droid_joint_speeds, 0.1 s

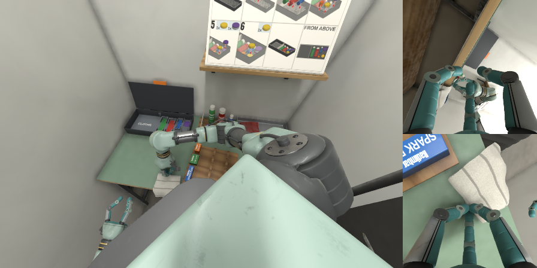R joints 41 29 -67 94 91 -102 19, 415 -115 830, -12 15 -98, 38 92 9, 0, tips 0 -10 147, 6 3 148, -7 2 148. L joints -1 19 -22 64 -48 55 -91, 439 111 812, 66 -75 0, 66 58 49, 33, tips 0 25 147, 21 -12 147, -22 -12 147. Torso joints 511. Base. Head -42 52. Camera 81 -50 1538, 45 -41 -79, -67 -74 0

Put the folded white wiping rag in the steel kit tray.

[0.05, -0.08, -0.29, 0.43, -0.33, -0.31, 0.76, 0.92, 0.000, -0.031, -0.007, 0.030, 0.014, 0.001, -0.020, 0.014, 0.001, 0.00, 0.00, 0.00, 0.00, 0.00, 0.00, 0.00, 0.76, 0.000, 0.000, 0.000, 0.000, 0.000, 0.000, 0.000, 0.000, 0.000, 0.000, 0.000, 0.000, 0.00, 0.00, 0.00]
